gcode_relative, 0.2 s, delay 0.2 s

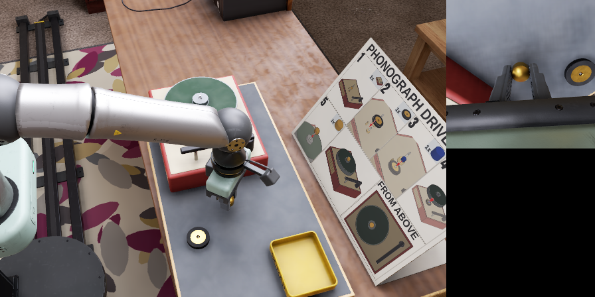R 580 -191 849, 0 0 -100, -67 -74 0, 24. Base. Camera 433 -662 1628, 17 61 -78, 96 -28 0

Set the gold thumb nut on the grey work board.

G91 G1 X0.1 Y-0.2 Z-5.8 A0.0 B0.0 C0.0 S0.0
